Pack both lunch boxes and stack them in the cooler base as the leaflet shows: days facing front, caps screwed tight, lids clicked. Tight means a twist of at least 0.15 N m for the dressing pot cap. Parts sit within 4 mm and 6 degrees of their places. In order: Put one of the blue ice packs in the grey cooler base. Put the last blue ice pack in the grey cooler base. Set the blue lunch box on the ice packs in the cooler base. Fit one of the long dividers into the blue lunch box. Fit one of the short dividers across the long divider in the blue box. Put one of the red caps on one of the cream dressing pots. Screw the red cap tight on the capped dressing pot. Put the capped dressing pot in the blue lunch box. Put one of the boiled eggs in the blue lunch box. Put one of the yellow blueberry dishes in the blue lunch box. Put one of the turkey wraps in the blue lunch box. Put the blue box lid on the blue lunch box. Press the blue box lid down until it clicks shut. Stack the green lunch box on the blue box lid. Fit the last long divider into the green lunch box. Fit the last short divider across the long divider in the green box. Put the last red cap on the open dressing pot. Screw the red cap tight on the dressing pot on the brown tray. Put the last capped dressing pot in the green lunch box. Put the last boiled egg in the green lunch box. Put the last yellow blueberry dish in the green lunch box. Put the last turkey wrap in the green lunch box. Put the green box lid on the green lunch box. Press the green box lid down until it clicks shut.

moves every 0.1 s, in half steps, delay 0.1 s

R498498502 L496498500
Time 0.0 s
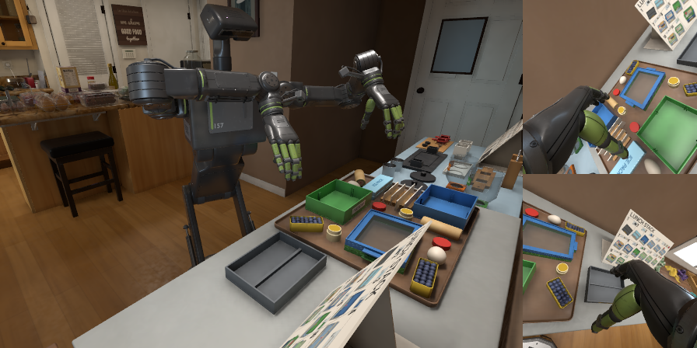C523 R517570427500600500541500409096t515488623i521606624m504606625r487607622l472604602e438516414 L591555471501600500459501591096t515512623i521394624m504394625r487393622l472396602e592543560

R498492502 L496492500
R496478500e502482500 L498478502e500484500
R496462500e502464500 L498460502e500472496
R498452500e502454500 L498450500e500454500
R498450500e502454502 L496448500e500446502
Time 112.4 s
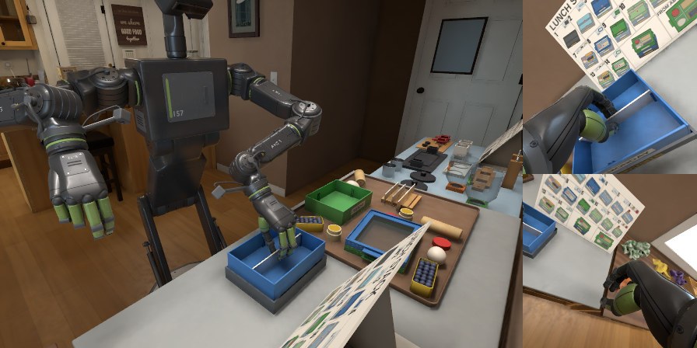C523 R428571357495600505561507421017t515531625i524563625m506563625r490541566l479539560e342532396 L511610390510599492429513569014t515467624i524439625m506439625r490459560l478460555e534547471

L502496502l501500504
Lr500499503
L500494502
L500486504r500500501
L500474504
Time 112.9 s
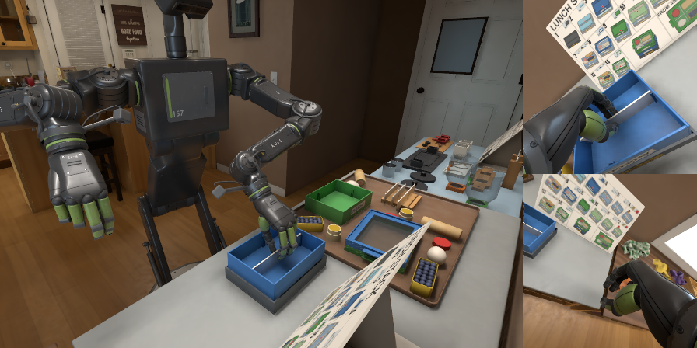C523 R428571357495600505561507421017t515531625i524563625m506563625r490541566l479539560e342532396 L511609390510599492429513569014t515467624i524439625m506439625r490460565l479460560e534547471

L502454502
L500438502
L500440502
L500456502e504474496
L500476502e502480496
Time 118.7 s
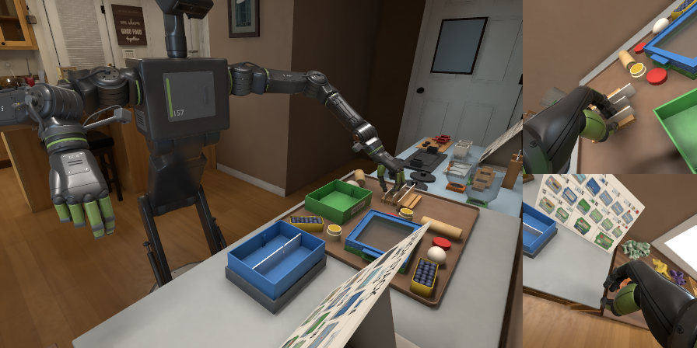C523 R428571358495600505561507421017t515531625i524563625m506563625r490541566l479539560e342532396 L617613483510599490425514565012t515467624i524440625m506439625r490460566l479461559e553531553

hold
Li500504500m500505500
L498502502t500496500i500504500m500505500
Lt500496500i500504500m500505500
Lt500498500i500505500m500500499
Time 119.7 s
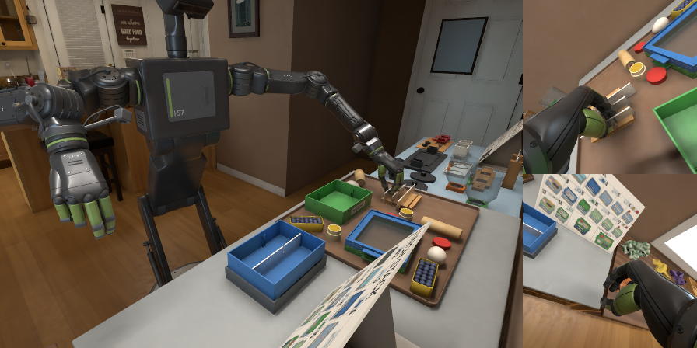C523 R428571358495600505561507421017t515531625i524563625m506563625r490541566l479539560e342532396 L617614483510599491425513565000t515460624i523446625m506446625r490460564l479461557e553531553

L498482500m499510495r500500497
L498464500l500500498
L496446498498502500500r500500497l500500498
L486438486500506500500
L469438463502510500500i498509496r500499497l500499498
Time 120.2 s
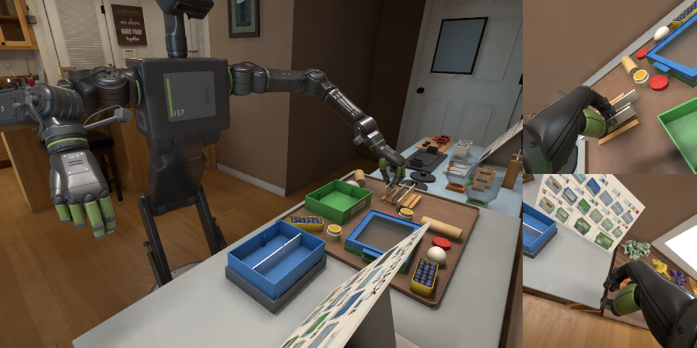C523 R428571358495600505561507421017t515531625i524563625m506563625r490541566l479539560e342532396 L617605482510599490426514566000t515459624i523447625m506447625r491460560l479460554e552529556

L454444445502514500500
L446456436502518500500
L442470430502520500500r499499499l500499499
L440480428500520498500
L440490428500520500500
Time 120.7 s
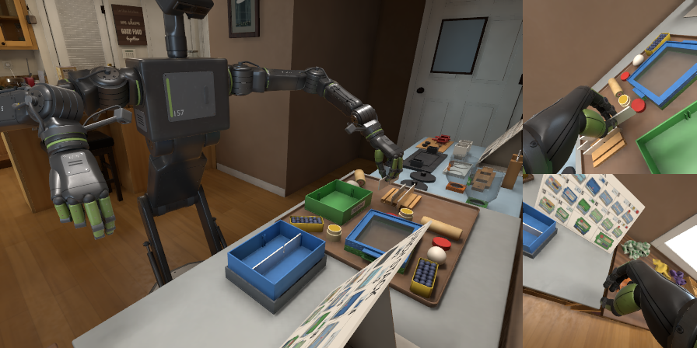C523 R428571358495600505561507421017t515531625i524563625m506563625r490541566l479539560e342532396 L604594465509599490437513577000t515459624i523447625m506447625r490459557l478459552e553527555

L440500430502520500500r500499499
L444506434502518500500e515500454
L454512445500516500500e513500456
L467510461500512500500
L477508477500508500500
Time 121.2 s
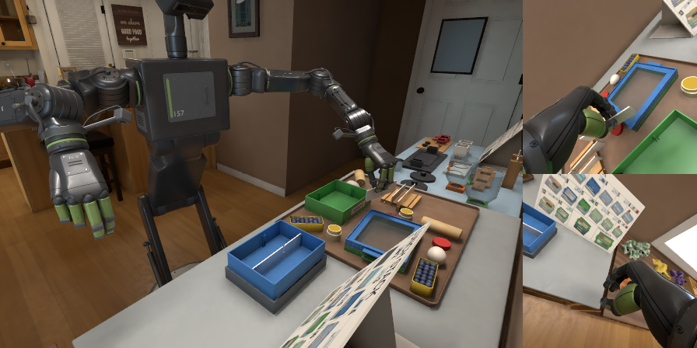C523 R428571358495600505561507421017t515531625i524563625m506563625r490541566l479539560e342532396 L590596448507599490451512586000t515459624i523447625m506447625r490458556l478458551e556527544

L486504490
hold
hold
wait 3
L502498502
hold
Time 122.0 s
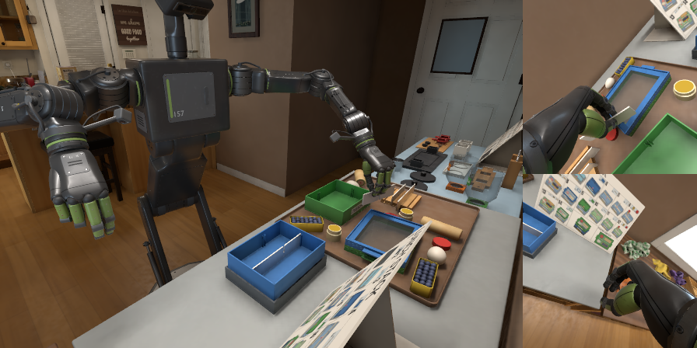C523 R428571358495600505561507421017t515531625i524563625m506563625r490541566l479539560e342532396 L587597445507599490453512587000t515459624i523447625m506447625r490458556l478458551e557528542

hold
hold
B499502498
B497506491
B494513480
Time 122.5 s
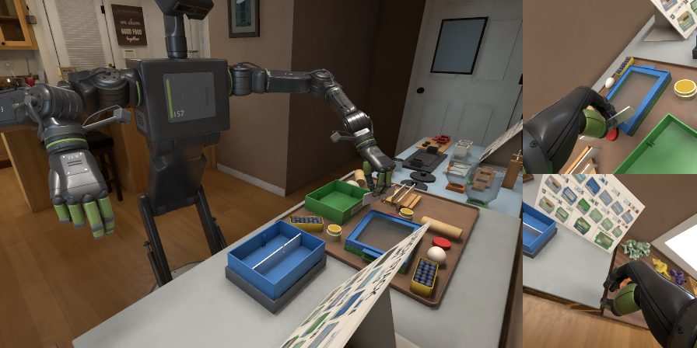C523 R427571358495600505560507420017t515531625i524563625m506563625r490541566l479539560e342532397 L588597445507599490453512588000t515459624i523447625m506447625r490458556l478458551e557528542

B491520469
B488527459
B485533451
B483538443
B482543436
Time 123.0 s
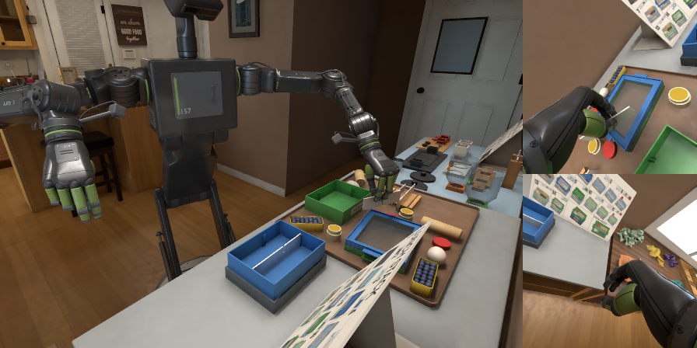C523 R414571373496600506548507412017t515531625i524563625m506563625r490541566l479539560e336532420 L586597436505599489467512594000t515459624i523447625m506447625r490458556l478458551e568528537

B481547430
B480549426
B479551423
B478552422
B479552422
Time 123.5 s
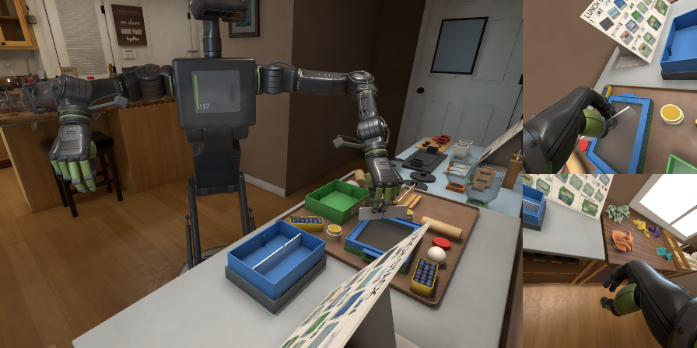C523 R397571406498600507522507403017t515531625i524563625m506563625r490541566l479539560e335532471 L579597419502599488494512599000t515459624i523447625m506447625r490458556l478458551e589528521

B479551423
B480550426
B481546431
B482542437
B484537444
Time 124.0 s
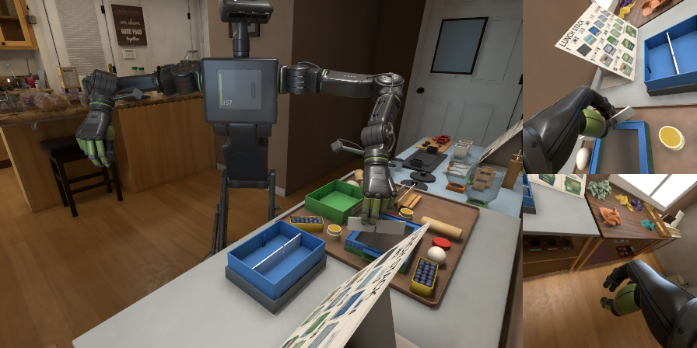C523 R389571443500600507494507400017t515531625i524563625m506563625r490541566l479539560e348532524 L568597405499599488522512597000t515459624i523447625m506447625r490458556l478458551e606528499

Lt501481492m500509496r500499499 B486532452
B488526460
B491519471
B494512481
B498506491
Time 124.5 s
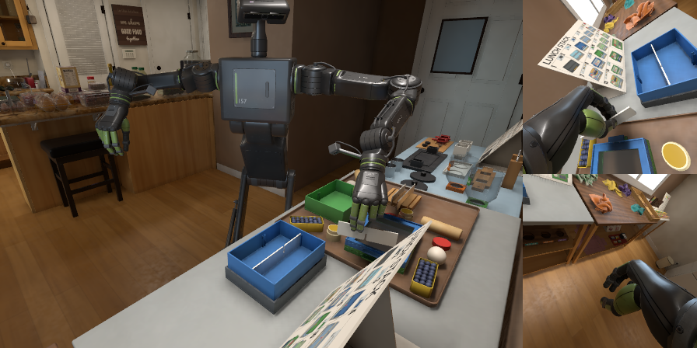C523 R390571464501600507479507403017t515531625i524563625m506563625r490541566l479539560e363532553 L560597398497599488536512592000t515459624i523447625m507447625r490457556l478458551e613528485

hold
hold
hold
hold
hold
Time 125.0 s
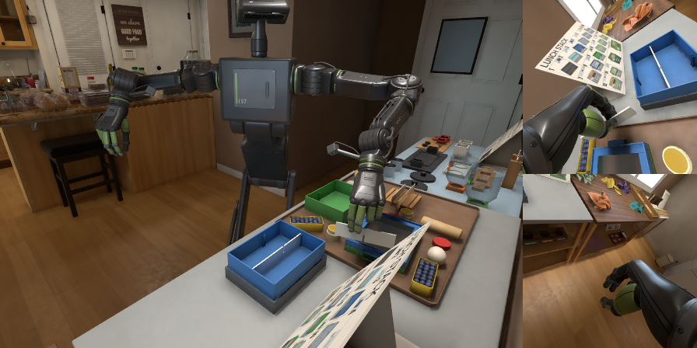C523 R389571464501600507478507403017t515531625i524563625m506563625r490541566l479539560e364532555 L559597397497599489537512592000t515459624i523447625m507447625r490457556l478458551e613528483

hold
hold
hold
hold
L480486513500504500500
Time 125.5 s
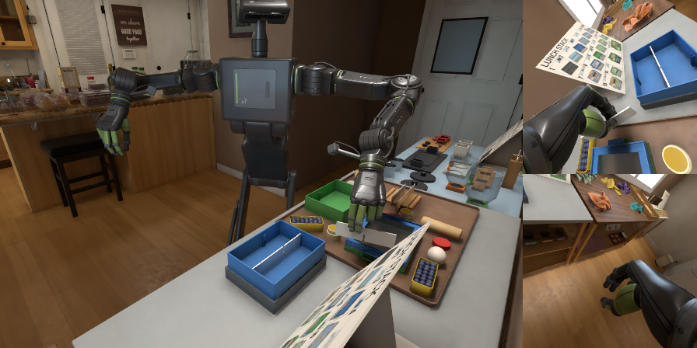C523 R389571465501600507478507403017t515531625i524563625m506563625r490541566l479539560e364532555 L559597398497599488537512592000t515459624i523447625m507447625r490457556l478458551e613528483

L457476525500510498500
L433468532500516498500
L413468534500518498500
L401474527500520498500
L396484515500522498500e457496453
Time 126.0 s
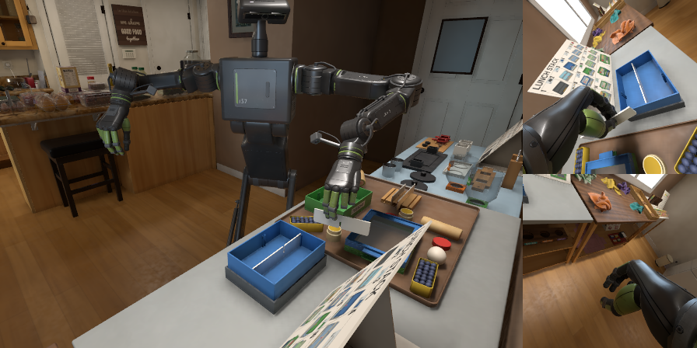C523 R389571465501600507478507403017t515531625i524563625m506563625r490541566l479539560e364532555 L542591404497599489548511587000t515459624i523447625m507447625r490457556l478458551e612527481

L394498499500524498500e440496440
L400508483500522498500t502481493i498508497m498510495e432502440
L417514478498518498500e433508448
L435518480498514500500
L458514487498510500500
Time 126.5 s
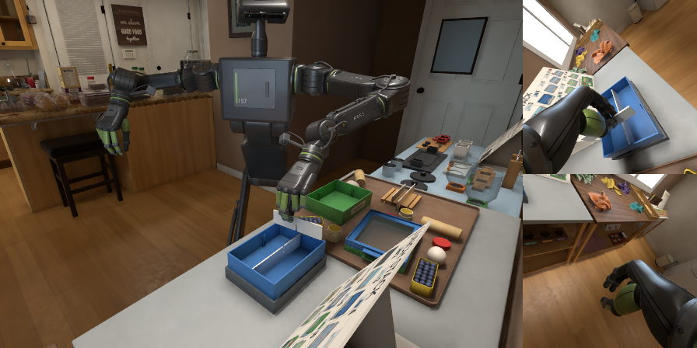C523 R389571465501600507478507403017t515531625i524563625m506563625r490541566l479539560e364532555 L516592401497599489565510576000t515459624i523446625m506447625r490457556l478458551e596528466

L476508491500506500500
L490502498
hold
L502498502498500500500
hold
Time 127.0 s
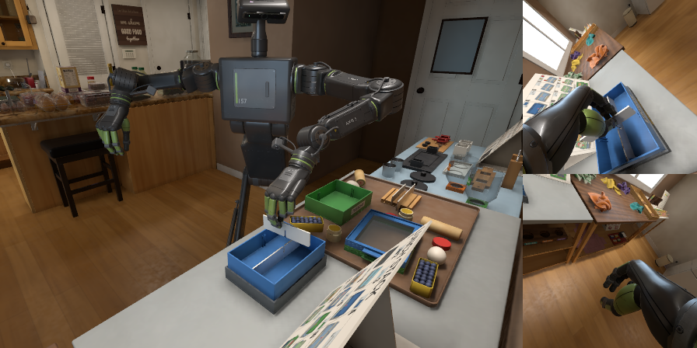C523 R389571465501600507478507403017t515531625i524563625m506563625r490541566l479539560e364532555 L511594399497599489568510573000t515459624i523446625m506447625r490457556l478458551e590529463

hold
L500506496500504502500
L500514492500508500500
L500516496498506498500
L498516502496502498500
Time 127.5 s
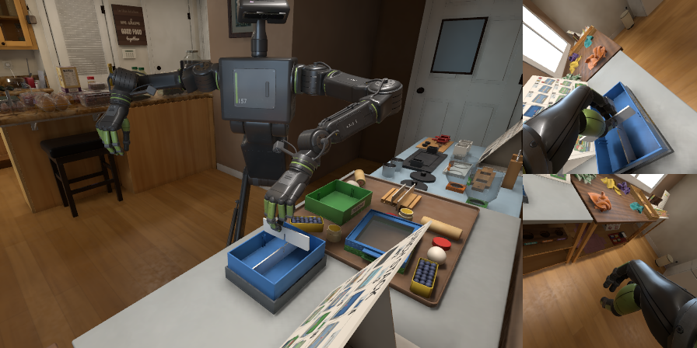C523 R389571465501600507478507403017t515531625i524563625m506563625r490541566l479539560e364532555 L511596398497599489570510570000t515459624i523446625m506447625r490457556l478458551e589530462

L498512506
L500506506
L502504502504500504500
L504504498508500508500
L504502498506500506500
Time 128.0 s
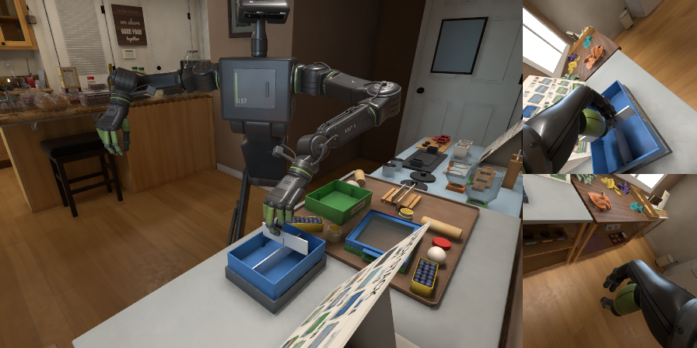C523 R389571465501600507478507403017t515531625i524563625m506563625r490541566l479539560e364532555 L511599398496599490570510570000t515459624i523446625m506447625r490457556l478458551e589531462

L504498500504500504500
hold
hold
L502498502
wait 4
L502502502t501482492i499510496m500509496
L502508502
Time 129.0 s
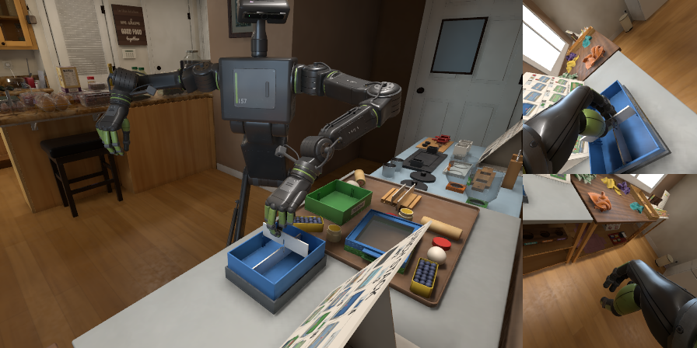C523 R389571465501600507478507403017t515531625i524563625m506563625r490541566l479539560e364532555 L511600398493599492570510571000t515459624i523446625m506447625r490457556l478458551e589532462

L500510502
L500510502
L502510502i497508496m499509495
L502508502
L500508502
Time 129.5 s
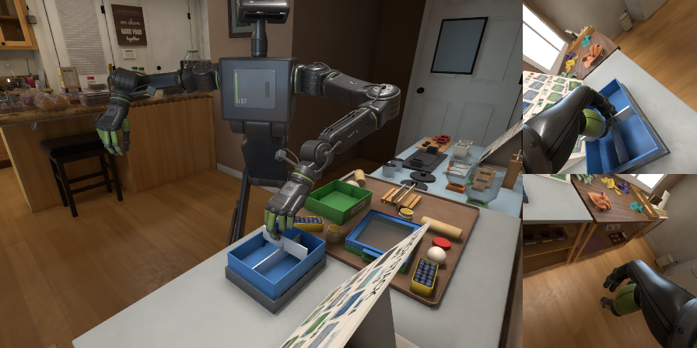C523 R389571465501600507478507403017t515531625i524563625m506563625r490541566l479539560e364532555 L511603398493599492570510571000t515459624i524446625m506447626r490457556l478458551e589533462

L500510502
L502510502e496500498
L502508502
L502506502
L502508502
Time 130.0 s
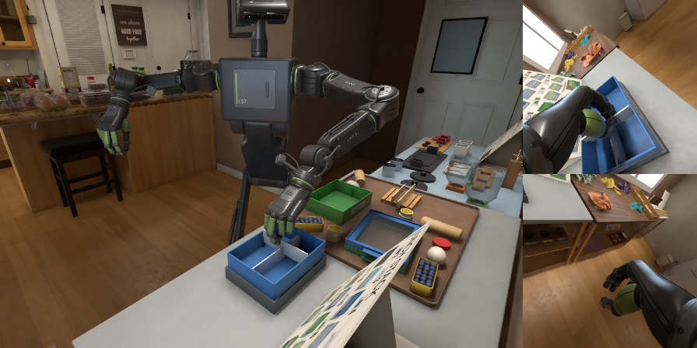C523 R389571465501600507478507403017t515531625i524563625m506563625r490541566l479539560e364532555 L511606398493599492570510571000t515459624i523446625m506447625r490457556l478458551e588534462

L502510502
L502510502
L502510502
L500508502
hold
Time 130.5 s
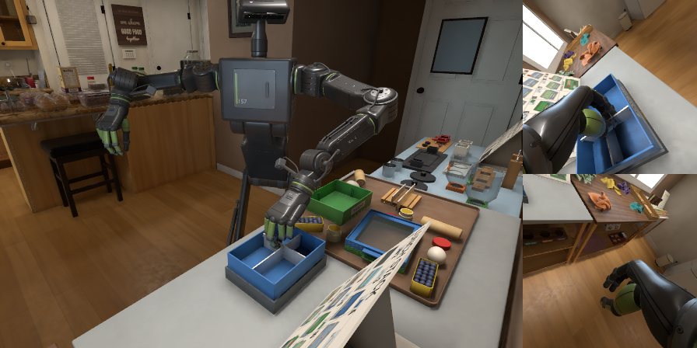C523 R389571465501600507478507403017t515531625i524563625m506563625r490541566l479539560e364532555 L511609398493599492570510571000t515459624i523446625m506447625r490457556l478458551e587536462

L502500502
hold
hold
Lt500491497i499505498m500505498
Lt500501500i500501500m500501500
Lt500502500i500498500m500498500
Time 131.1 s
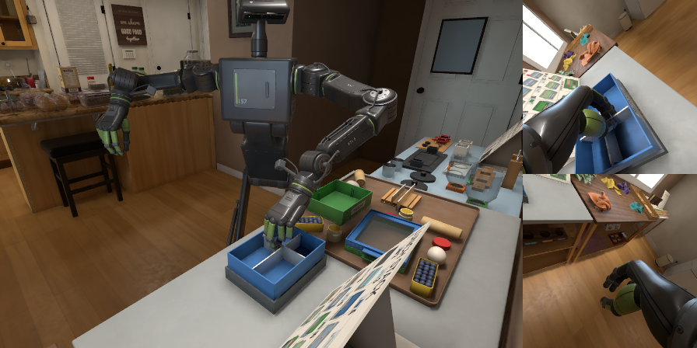C523 R389571465501600507478507403017t515531625i524563625m506563625r490541566l479539560e364532555 L511609398493599492570510571000t515460624i523446625m506447625r490457556l478458551e587536461

Lt500504500i500496500m500496500
Lt500505500i500493500m500492500r500501502l500501502
Lt500506500i500494500r500503503l500502504
Lt500504500i500497500m500496499r500502506l500501503
Lm500499499r500501503l501502503
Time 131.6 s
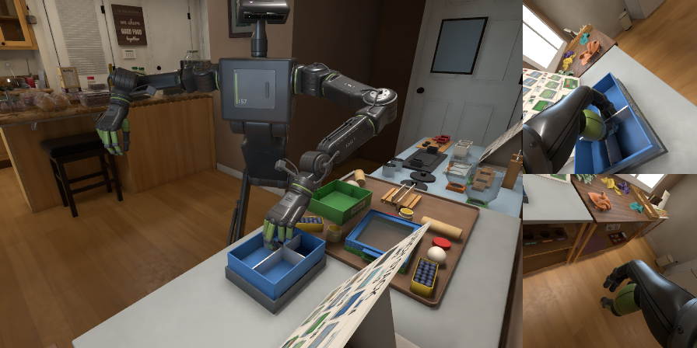C523 R389571465501600507478507403017t515531625i524563625m506563625r490541566l479539560e364532555 L511610398493599492570510571013t515466624i523439625m506439626r490459558l478460554e587536461

L500496502r500500502l501502503
Lr500500502
L502496502m500500501l500500502
L502496502r500500502
L502492502r500500502l500500501
L502484502r500500502l500500501
L502468502r500500502
